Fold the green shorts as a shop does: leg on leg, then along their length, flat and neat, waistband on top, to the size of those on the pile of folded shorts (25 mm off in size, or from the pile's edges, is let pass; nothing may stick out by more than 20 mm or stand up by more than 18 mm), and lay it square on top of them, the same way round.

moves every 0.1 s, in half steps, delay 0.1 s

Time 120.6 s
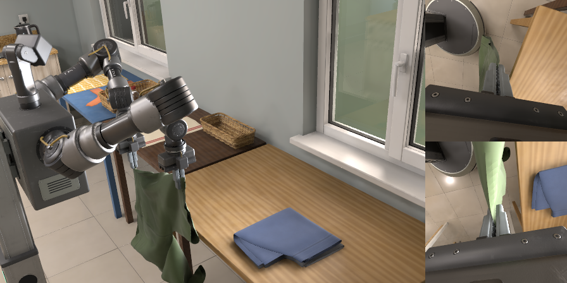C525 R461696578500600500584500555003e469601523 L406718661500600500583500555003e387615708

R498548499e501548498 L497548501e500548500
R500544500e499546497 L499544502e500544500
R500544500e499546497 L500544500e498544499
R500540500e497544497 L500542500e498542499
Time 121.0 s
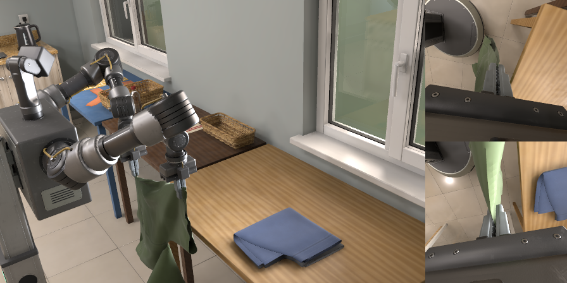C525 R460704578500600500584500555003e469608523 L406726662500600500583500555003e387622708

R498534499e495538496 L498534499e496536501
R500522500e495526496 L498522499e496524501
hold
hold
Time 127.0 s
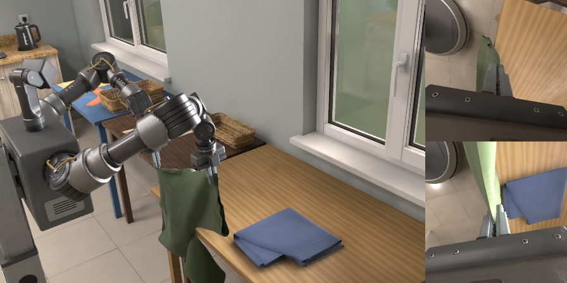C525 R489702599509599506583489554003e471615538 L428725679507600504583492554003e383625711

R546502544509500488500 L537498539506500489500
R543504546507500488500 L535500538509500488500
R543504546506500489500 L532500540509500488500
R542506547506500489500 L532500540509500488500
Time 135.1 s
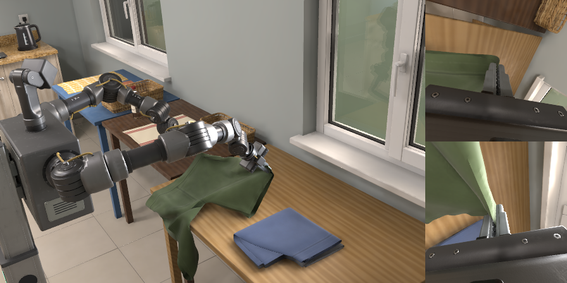C525 R540727656554577535564436542003e475652580 L468737730554577535564436542003e380651722

hold
hold
hold
hold
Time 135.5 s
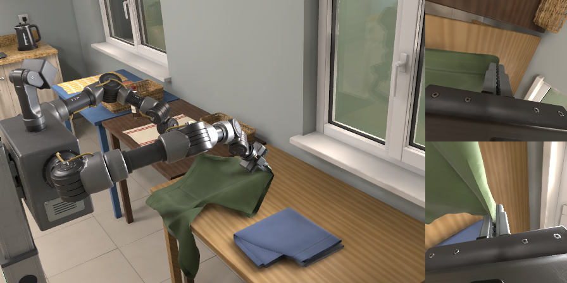C525 R540727656554576536564436542003e475652580 L468737730554576535564435541003e380651722

hold
hold
hold
hold
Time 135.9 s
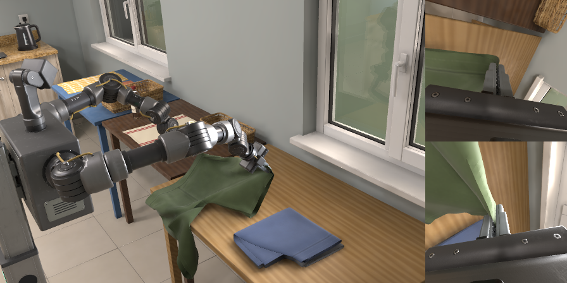C525 R540726656554576536564436542003e475652580 L468737730554576535564435541003e380651722

hold
hold
R498500499 L498498499
R496500499 L496498499 B502500500
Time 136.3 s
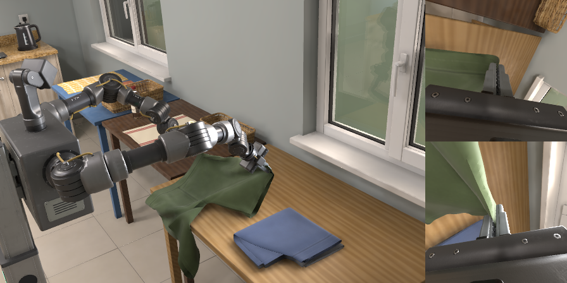C525 R540726656554576536564436542003e475652580 L468737730554576535564435541003e380651722

R495500496 L494498498 B503500500
R495498496 L493500495 B504500500
R491500495 L491502495 B505500500
R489498494 L488500491 B506500500
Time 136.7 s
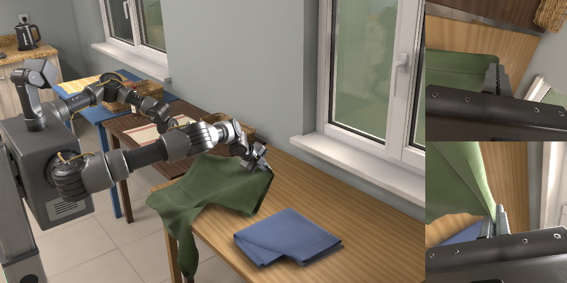C525 R540727656554576536564435542003e477651579 L468737730554576535564435541003e381650724

R486500491 L486500493 B507500500
R486500491 L486500493 B508500500
R484500490 L484500492 B508500500
R483500489 L483500489 B509500500
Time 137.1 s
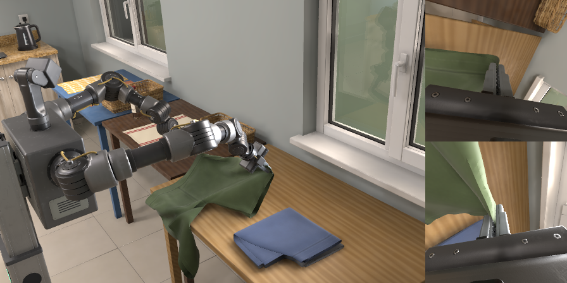C525 R540726656554576536564435542003e480650578 L468737730554576535564435541003e382650727

R480498486 L480498486 B511500500
R480498486 L480498486 B512500500
R480500486 L480500486 B512500500
R478500485 L478500485 B512500500
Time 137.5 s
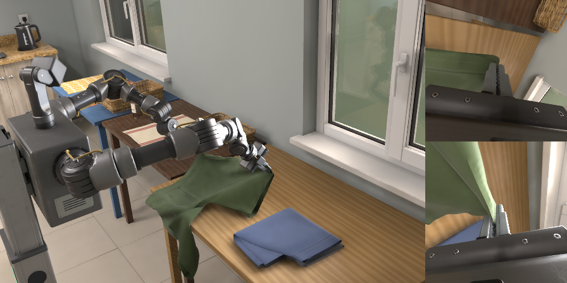C525 R540726656554576536564435542003e486648577 L468737730554576535564435541003e385649731

R474500484 L476498485 B513500500
R473500481 L472498483 B515500500
R473500481 L472500483 B515500500
R474500484 L473502481 B515500499
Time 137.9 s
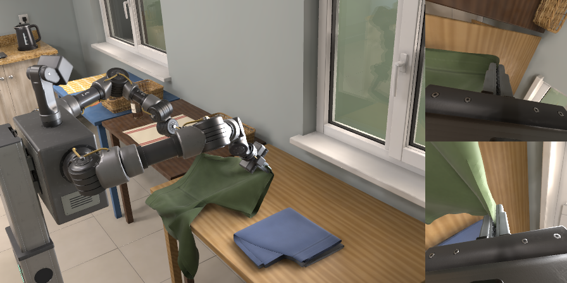C525 R540726656554576536564435542003e492646576 L468737730554576535564435541003e388648735

R473498481 L473500481 B516500499
R471498481 L471498481 B516500500
R469500480 L471498481 B516500500
R469500480 L467500479 B517500500
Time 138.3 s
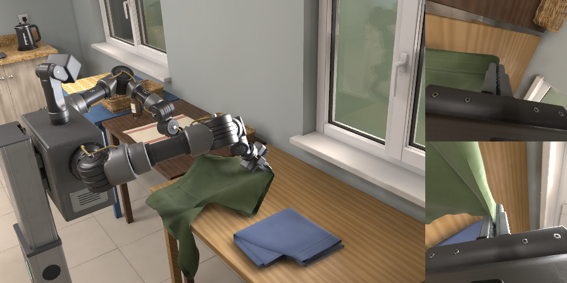C525 R540726656554576536564435542003e498645576 L468737730554576535564435541003e392648740

R468500478 L467500479 B518500500
R470500478 L469502480 B517500500
R470500478 L469500480e501492498 B517500500
R469498480 L467500479e501488496 B518500500
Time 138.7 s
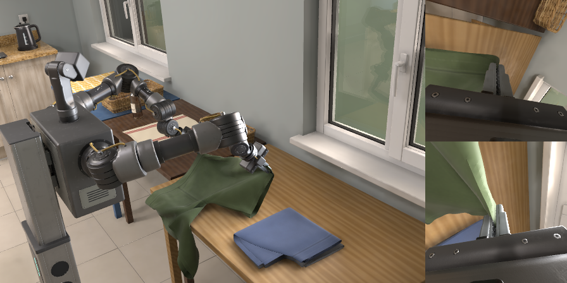C525 R540727656554576536564435542003e503644576 L468737730554576535564435541003e396647744

R467500479 L467498479 B518500500
R467500479 L469500480 B517500500
R467500479 L469500480 B517500500
R467498479 L468500478 B518500500
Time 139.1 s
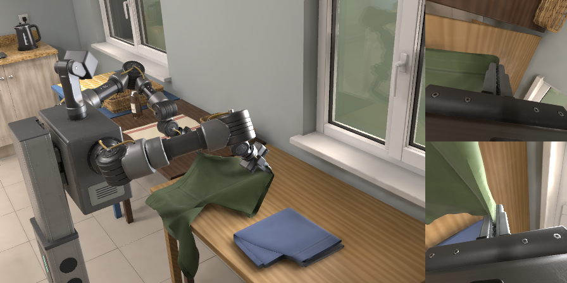C525 R540727656554576536564435542003e511642577 L468737730554576535564435541003e404646748

R469500480 L469500480 B517500500
R471500481 L470500483 B516500500
R471500481 L470500483 B516500499
R471498481e498486495 L469498480 B516500499
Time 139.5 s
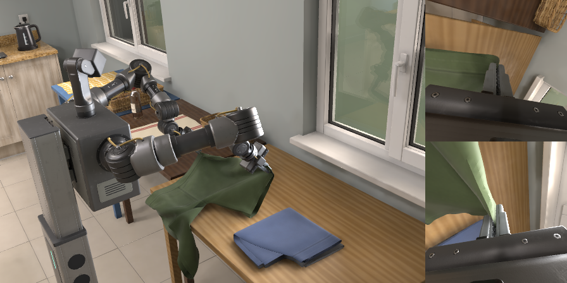C525 R540727656554576536564435542003e517642579 L468737730554576535564435541003e412645751

R473500481 L473500481 B515500500
R473500481 L473500481 B515500500
R475500482 L474500484 B514500500
R476500483 L476500485 B514500500
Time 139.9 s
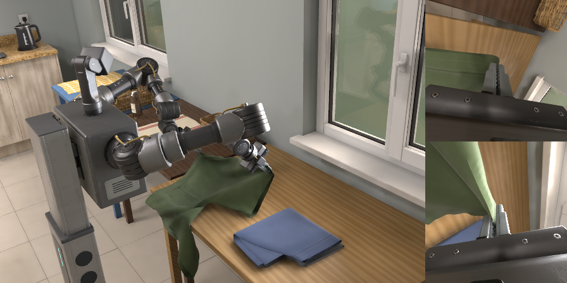C525 R540727656554576536564435542003e521640581 L468737730554576535564435541003e418644752

R476498485 L476500485 B513500500
R477498487 L478500485 B512500500
R479500488 L479498488 B511500500
R481500487 L481498487 B510500500
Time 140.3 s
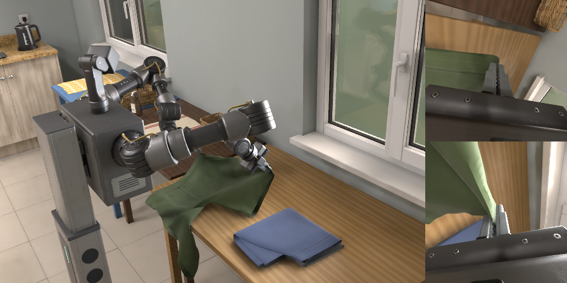C525 R540726656554576536564435542003e526639584 L468737730554576535564435541003e427643752

R483500487 L483498489 B509500500
R485498488 L484500490e518490479 B509500500
R486500491 L486500493 B508500500
R488500493 L488500493 B507500500
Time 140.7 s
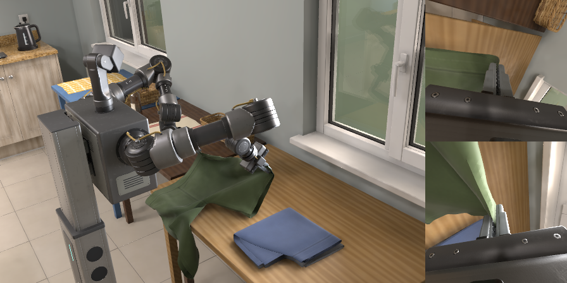C525 R541726656554576536564435542003e529638586 L469737730554576535564435541003e434642750

R489500494 L489500494 B505500500
R489498494 L491498495 B504500500
R491498495 L491498495 B504500500
R495498496
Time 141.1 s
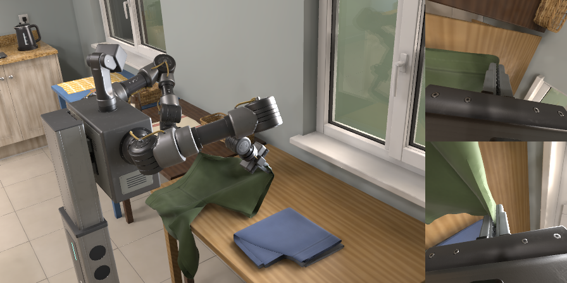C525 R540727656554576535564436542003e531638588 L468737730554576535564435541003e437642749

L498500499 B502500500
hold
L498500499
hold
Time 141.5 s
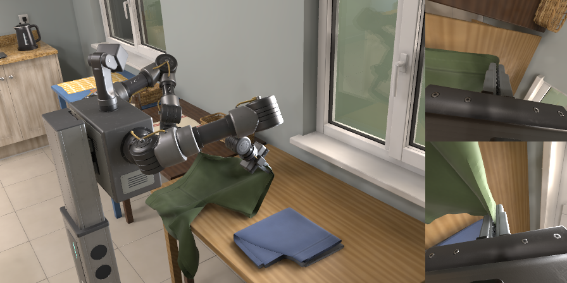C525 R541726656554576535564436542003e531638588 L469737730554576535564435541003e438641749

hold
R500500500
hold
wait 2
R505502504 L503500503
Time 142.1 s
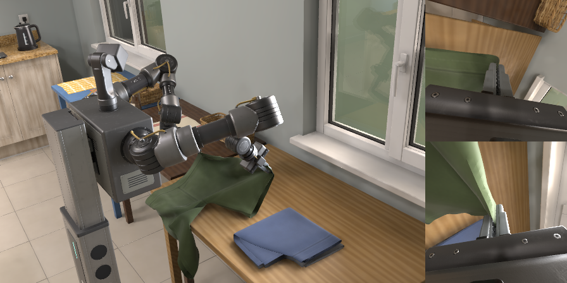C525 R540727656554576535564435542003e531638588 L468737730554576535564435541003e439641749

R510506508 L510502508
R518510515 L516506514
R523514519 L522508521
R530516524501500498500 L527510525501500498500
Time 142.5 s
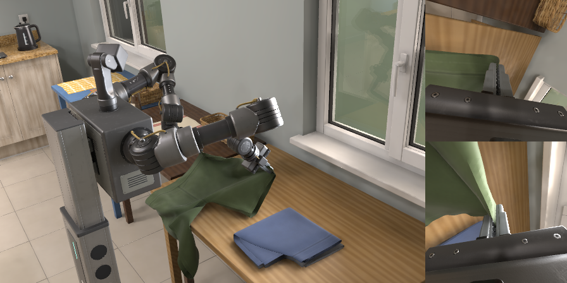C525 R543728658554576535564436542003e532639589 L471738731554576535564435541003e437642751

R534518529 L532510529
R538520531 L534512529501500496500
R537520533503500499500 L535512532
R536520535503500497500 L536512535
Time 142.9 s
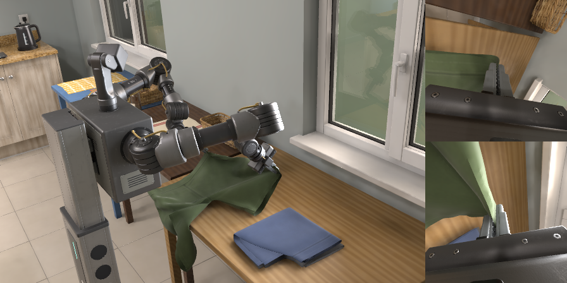C525 R549732663554576535564435541003e532644590 L477740737555576536564435541003e430647758

R536518535 L534510534501500498500
R536520535 L534512534e475516521
R536518535501500498500 L534512534501500496500e481516517
R535520532 L534512536e484516515
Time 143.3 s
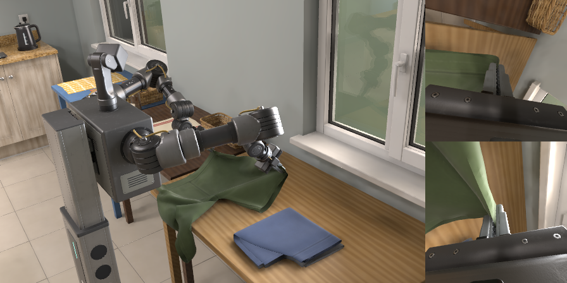C525 R557736670555575536563434541003e533649593 L484743744555575536563434541003e425651763

R534518534501500496500 L533510533501500496500
R536518535 L532508535
R536518536503500497500 L532510535501500496500
R536516536 L534510536
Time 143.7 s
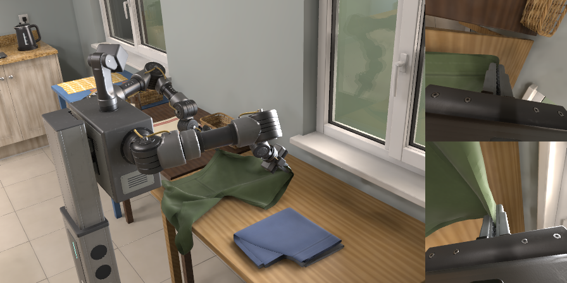C525 R565740678557574537562433540003e532654600 L491745751557574537562432540003e421655766

R534518536503500497500 L534510534503500497500
R534516536 L532508535e486530510
R534518536501500496500 L530510534501500496500e487530512
R533516538501500496500 L529510536501500496500
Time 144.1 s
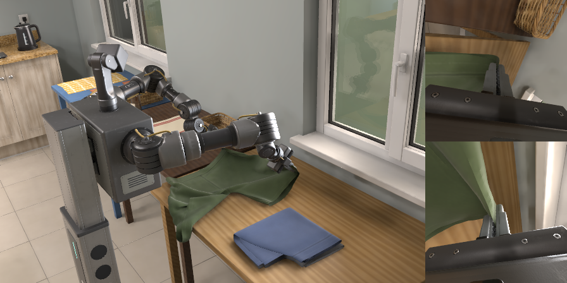C525 R571744685557573537561431539003e531659605 L497747758557573538561431540003e419660768

R531514537 L530508534
R528514534503500497500 L527508531
R526512529 L525506526501500496500
R518510521 L518504520
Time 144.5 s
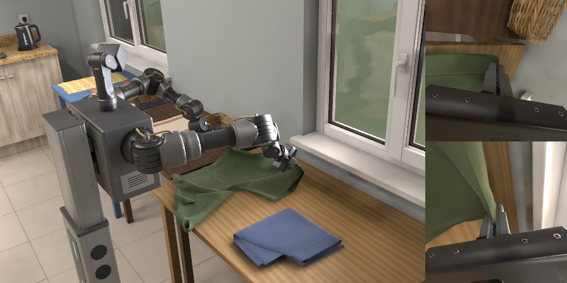C525 R577747692559571538560430539003e529663612 L503749764559571538560430539003e419662768

R512504515 L512502515
R506500507 L505500508
hold
hold
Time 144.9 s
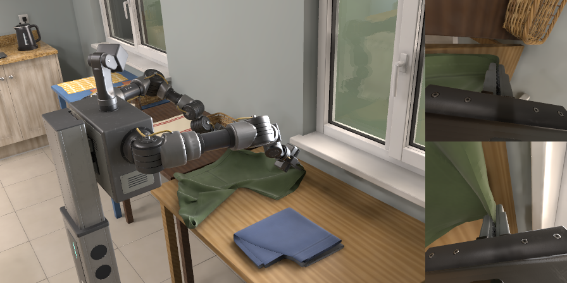C525 R579747694559571538560430539003e528665614 L505750766559571538559429539003e419663768

R500500500
hold
hold
hold
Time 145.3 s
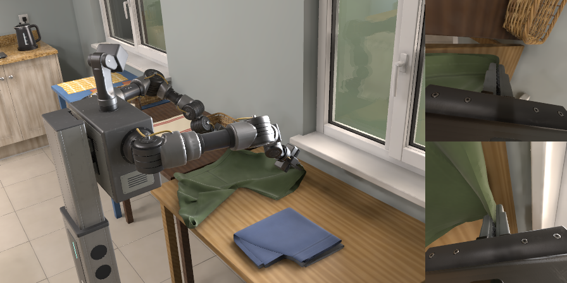C525 R579748694559571538560430539003e528665614 L505750766559571538559429539003e419663768

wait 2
R502510501 L500504500
R502520501 L502510501501500503500
R504532501497500501500 L504518501
R506536502 L506520502499500502500
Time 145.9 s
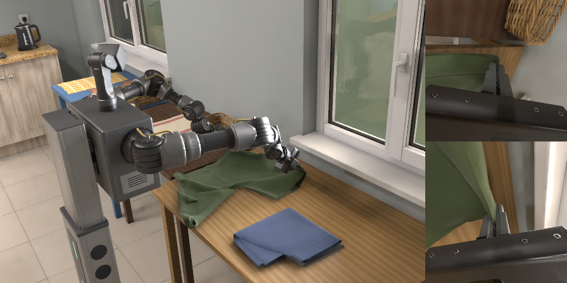C525 R579751694559571538560430539003e527667615 L505751766558571538560430539003e420664767

R506540502497498503500 L503522503497500501500
R504542499 L503522503499500504500
R506540500499500502500 L504522501499500504500
R504542501499500502500 L504522501e512508491
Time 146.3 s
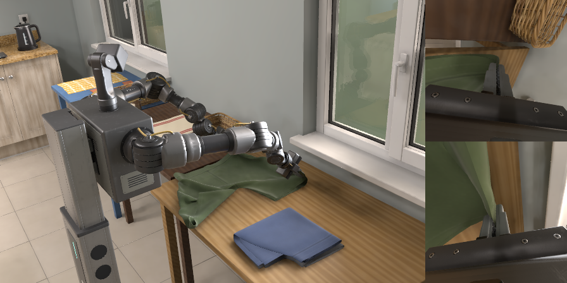C525 R580759694557573537561432540003e525673618 L506756767557573538562432540003e421667766

R504534501499500502500 L504518501499500502500
R502528501 L502516501499500502500
R502516501
hold
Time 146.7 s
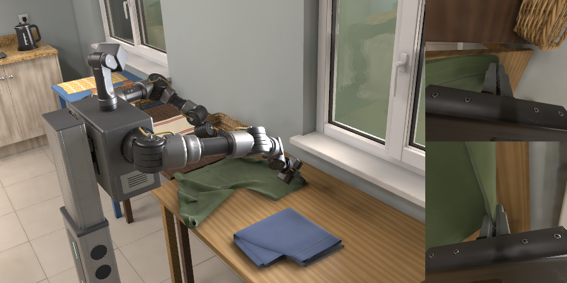C525 R581764694556574537562432541003e524677620 L506759767556574537562433540003e422667765

hold
hold
R500498500500500500533
hold
hold
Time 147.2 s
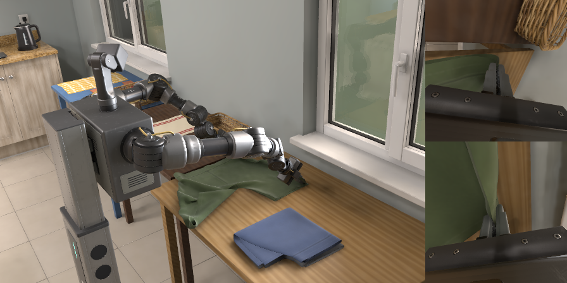C525 R581765694556574537561432541013e524678620 L506759767556574537562433540003e422668765

hold
hold
R497514497
hold
hold
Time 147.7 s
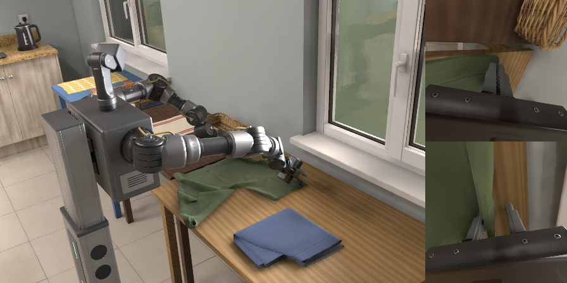C525 R581763695557573538561432540035e524677620 L506759767556574537562433540003e422668765

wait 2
R499502497497500503516
R501490496
R505470498
R507450498499500502500
R504436499499500502500
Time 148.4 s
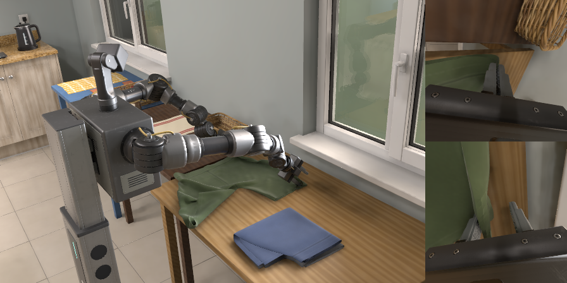C525 R582760694556574536562433541051e525673619 L506759767556574537562433540003e422668765

R501434498499502504500
R491436495498508510500
R477438494499516519500
R453438489500520523500
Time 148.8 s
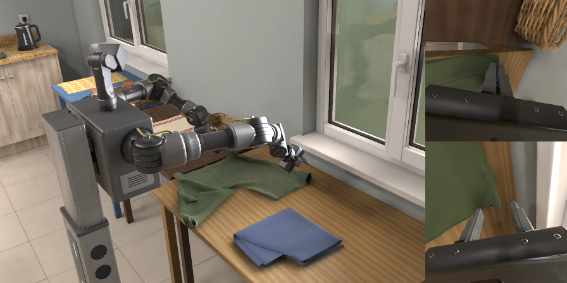C525 R581747694554577534566436539051e526663617 L506759767556574537562433540003e422668765

R432440483499520525500
R412446478499520525500
R403452475499522525500e502448490
R396464475499522525500 L500500500
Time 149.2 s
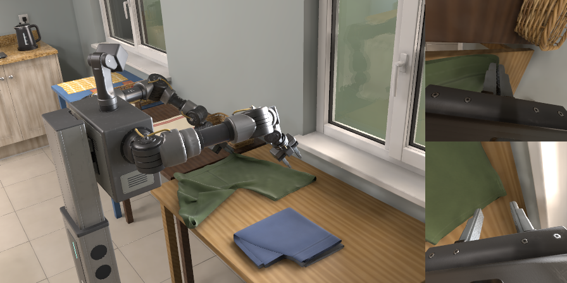C525 R570737691546584529579446531051e527655615 L506759767556574537562433540003e422668765

R398474475499522525500
R404488478498522523500
R409496480497526520500
R409502481495528519500
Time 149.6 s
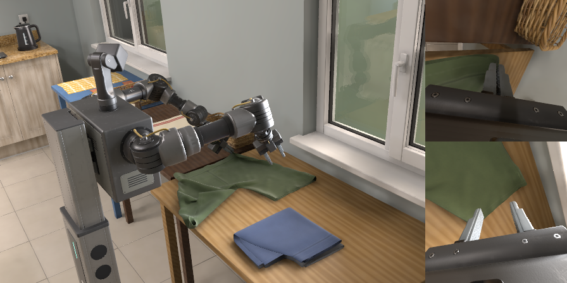C525 R549731686535591522591461516051e527649614 L506759767556574537562433540003e422668765

R410504484496528518500e487484525
R409504486496526518500e481468529
R407504485496526516500e477462534
R407504487496528516500e476470536
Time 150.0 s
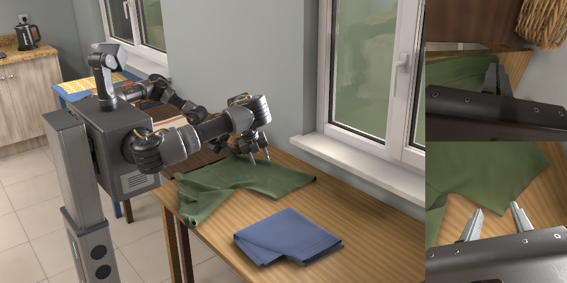C525 R531732683528595514596472500051e524644619 L506759767556574537562433540003e422668765

R406508489496528516500e476476536
R403512492496528518500e473478539
R405512493496526518500e470476540
R400514493496526518500
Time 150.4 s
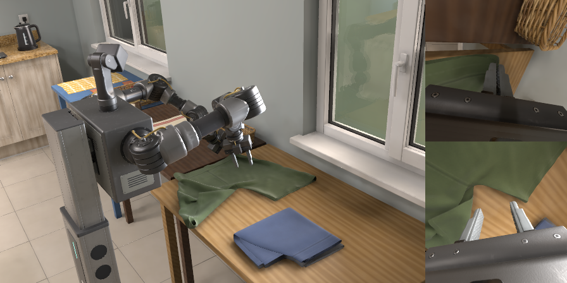C525 R515733681521597508597480484051e520640624 L506759767556574537562433540003e422668765

R400516493496526516500
R401520496496526516500
R403522496496526516500
R405524497497526514500
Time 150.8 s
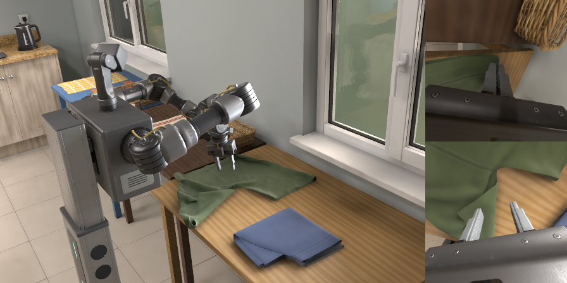C525 R496736680512599503594490468051e516641631 L506759767556574537562433540003e422668765

R411524499497524514500
R422524499498520512500
R434524499497516509500
R451518499497512508500
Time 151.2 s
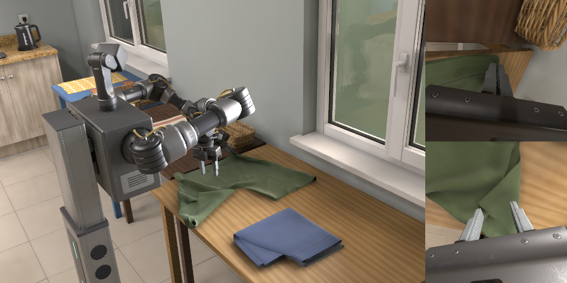C525 R477741679502600500588498452051e512648639 L506759767556574537562433540003e422668765

R466514500498508506500
R481506499
hold
R498500499
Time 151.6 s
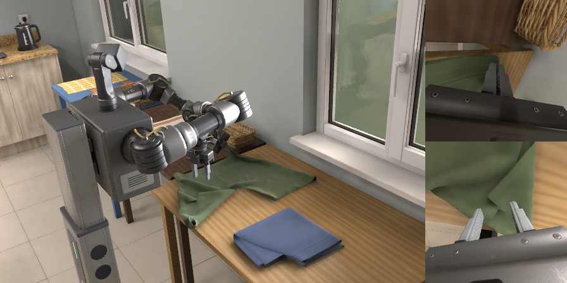C525 R471744679499600499585500447051e511651641 L506759767556574537562433540003e422668765

hold
hold
R497506501
R495514502502502501500
R492526505e492514510
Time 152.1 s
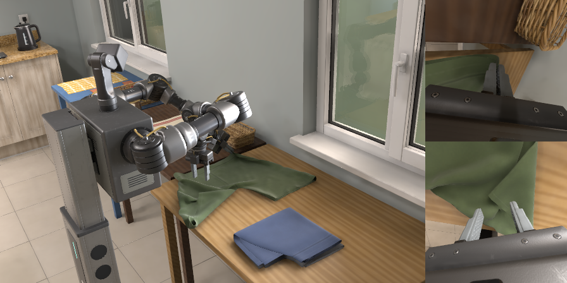C525 R471745680499600499585500448051e511651641 L506759767556574537562433540003e422668765

R491532507
R489536507
R490538505501500498500
R492540504
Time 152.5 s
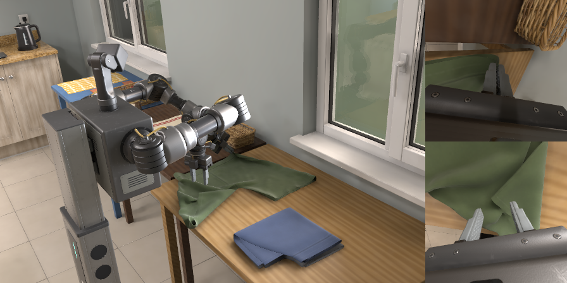C525 R469752681499600499585500447051e509656643 L506759767556574537562433540003e422668765

R495538502503500499500
R497538501
R498538499
R500538500
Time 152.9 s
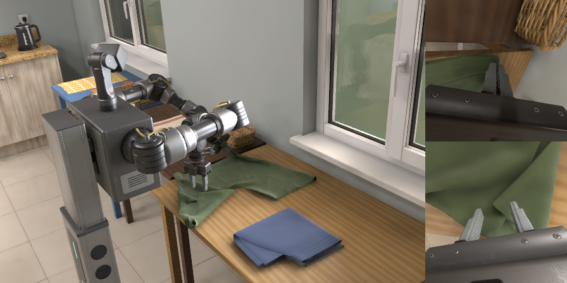C525 R468759681500600500585500447051e508661644 L506759767556574537562433540003e422668765

R500536500
R500532500
R500524500
hold
